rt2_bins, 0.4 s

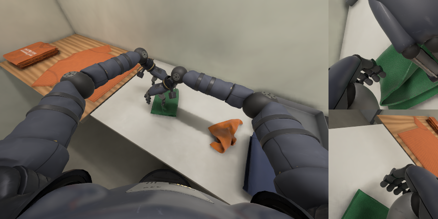R 517 96 72, 0 5 -100, 3 100 5, 64, tips 15 7 124, 21 86 125, 4 86 125, -13 86 122, -27 87 109. L 657 86 72, 14 6 -99, 3 100 6, 64, tips 15 -7 124, 21 -86 126, 4 -86 125, -13 -86 122, -27 -88 109. Base. Head 6 54. Camera 123 8 563, 58 6 -81, 10 -100 0

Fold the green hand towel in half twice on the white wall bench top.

0 126 114 127 131 128 128 85 128 128 128 128 128 128 128 128 128 128 128 128 127 129 128 129 125 128 130 128 128 84 128 128 128 128 128 128 128 128 128 128 128 128 128 128 128 128 128 128 128 128
